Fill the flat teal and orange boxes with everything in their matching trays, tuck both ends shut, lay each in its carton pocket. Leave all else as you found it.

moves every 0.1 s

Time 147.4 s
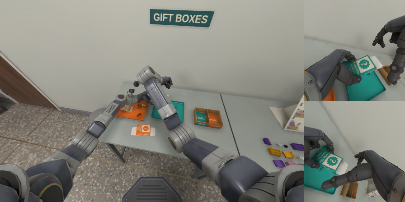C549 R523617372549586487525500597096t577475600i521606624m505578612r491538559l479538554e529607294 L506641376590539478475502403051t515487624i523421625m506421625r490457556l478459551e429614289 E500549

Rt512502491m500509503 B500500491
Rm500506503 B500500489
Rt503500497m500504503 B500500487
Rm500504503 B500501485
Rm500504503 B500501484
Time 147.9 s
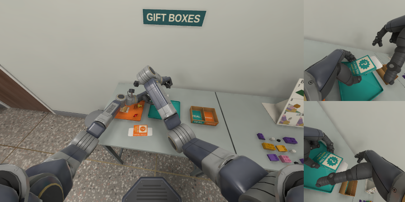C549 R523617372549586487525500597096t586477592i521606624m505587617r491538559l479538554e529607294 L506641376590539478475502403051t515487624i523421625m506421625r490457556l478459551e429614289 E500549

Rm500504503 B500500484
Rm500504503 B499500484
Rm500504502 B499500484
Rm500505502 B500500484
Rm500505502 B500500485
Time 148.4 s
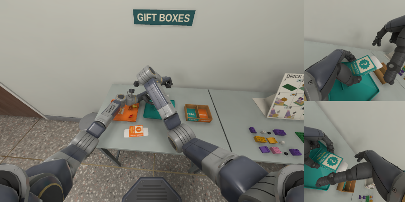C549 R523617372549586487525500597096t586477592i521606624m504595622r491538559l479538554e529607295 L506641376590539478475502403051t515487624i523421625m506421625r490457556l478459551e429614289 E500549

Rm500504502 B500501487
Rm500504502 B500501489
Rm500504502 B500500491
Rm500505501 B500500493
Rm500505501 B500500496
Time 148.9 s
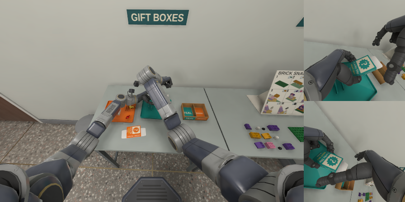C549 R523617372549586487525500597096t586477592i521606624m504602624r491538559l479538554e529607294 L506641376590539478475502403051t515487624i523421625m506421625r490457556l478459551e429614289 E500549

Rm500505501
B500500498
B500500497
B500500494
B500500492
